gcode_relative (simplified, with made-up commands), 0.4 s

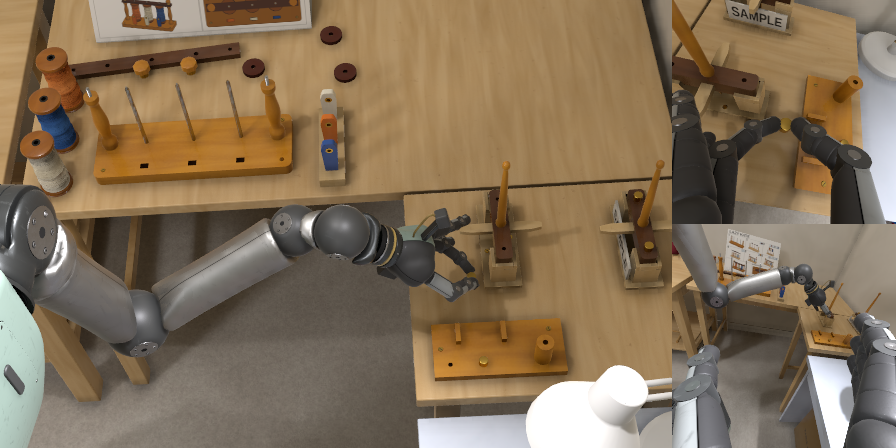R 419 -79 291, -7 98 -20, 94 13 30, 126, tips 0 -75 145, 23 74 147, 0 74 147, -23 74 147. L 621 446 103, 74 18 -65, 29 -95 8, 8, tips 0 16 145, 23 -88 141, 0 -10 146, -23 -78 145. Camera 660 -369 1492, -15 53 -83, 98 16 -8

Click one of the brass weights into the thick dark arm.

T2 G91 G1 X21.4 Y54.0 Z9.1 A-1.9 B-0.2 C3.4 S0.0
T2 M100 (middle) 0.0 1.1 0.0
